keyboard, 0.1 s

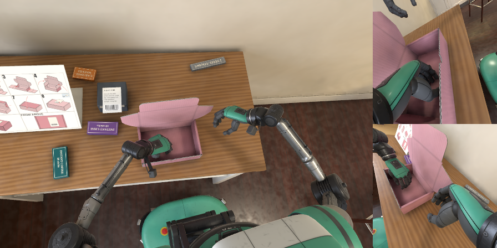R 258 949 310, -25 92 -30, -72 3 70, 31, tips 15 24 124, 21 70 125, 4 70 126, -13 71 121, -28 73 109. L 34 1088 232, 4 100 -6, -85 0 -53, 22, tips 16 -29 124, 21 -68 126, 4 -65 124, -12 -68 122, -28 -70 109. Base. Camera 1105, 12 94 32, 99 -13 0

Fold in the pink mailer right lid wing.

R> a1 r1 w8 k2 e3 j2 L> z11 thumb -1 1 -1
